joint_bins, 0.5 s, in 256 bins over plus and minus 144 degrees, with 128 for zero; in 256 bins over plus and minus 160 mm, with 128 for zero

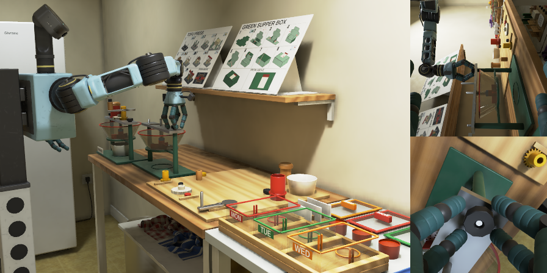R joints 115 43 -107 98 -72 89 28, 482 -183 209, -1 0 -100, -92 -39 1, 22, tips 18 -19 131, 19 19 131, -19 19 131, -19 -19 131. L joints 71 129 -128 130 -13 76 39, 164 236 155, 21 -98 3, 3 -3 -100, 112, tips 19 66 131, 19 -66 131, -19 -66 131, -19 66 131. Torso joints 718. Base. Camera -420 -1678 448, 57 81 -16, 82 -57 -1

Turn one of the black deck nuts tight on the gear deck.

126 129 131 128 126 129 76 50 128 128 128 128 128 128 128 128 128 128 128 128 128 128 128 128 128 128 128 255 128 128 128 128 128 128 128 128 128 128 128 128 128 128 128 128
